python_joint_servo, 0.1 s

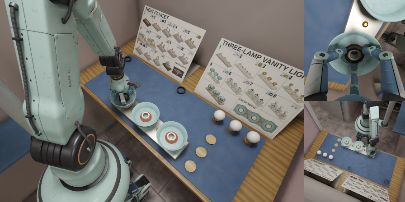R joints -31 18 136 -10 20 -134, 269 172 101, -1 0 -100, -99 12 1, 44, tips 0 -30 146, 26 14 146, -26 15 146. Torso joints 291. Base. Camera 41 -279 743, 39 42 -82, 69 -72 -4
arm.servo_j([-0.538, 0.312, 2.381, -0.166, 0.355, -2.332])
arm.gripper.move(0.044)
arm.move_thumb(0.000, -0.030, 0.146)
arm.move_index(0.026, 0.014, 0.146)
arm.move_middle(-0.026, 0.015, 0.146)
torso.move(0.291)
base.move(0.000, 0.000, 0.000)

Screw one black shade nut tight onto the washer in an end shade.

arm.servo_j([-0.537, 0.311, 2.379, -0.158, 0.361, -1.906])
arm.gripper.move(0.029)
arm.move_thumb(0.000, -0.021, 0.143)
arm.move_index(0.016, 0.008, 0.142)
arm.move_middle(-0.015, 0.007, 0.142)
